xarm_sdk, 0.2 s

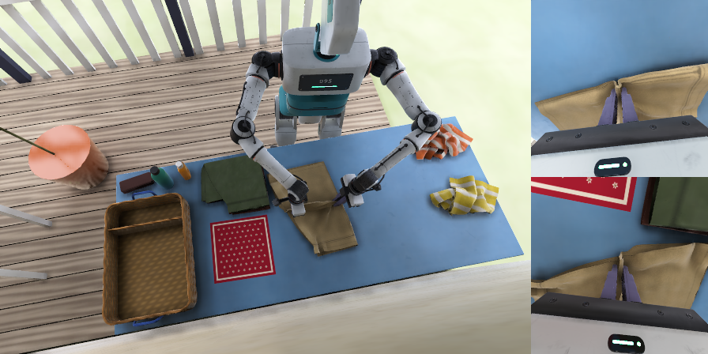R 562 -122 17, 1 0 -100, -99 -16 -1, 11. L 532 71 20, 5 -26 -96, 99 16 0, 10. Base. Camera 914 -218 1296, -37 -2 -93, 1 100 -3
right.set_servo_cartesian([562.0, -121.8, 16.9, -179.5, 0.0, -81.1])
right.set_gripper_position(71)
left.set_servo_cartesian([532.0, 70.5, 19.7, 179.7, 15.3, 99.3])
left.set_gripper_position(68)
base.move(0.0, 0.0, 0.0)

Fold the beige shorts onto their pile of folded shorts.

right.set_servo_cartesian([561.7, -122.8, 16.9, -179.8, 0.0, -81.1])
right.set_gripper_position(42)
left.set_servo_cartesian([531.4, 71.7, 19.7, 179.8, 15.0, 99.0])
left.set_gripper_position(36)
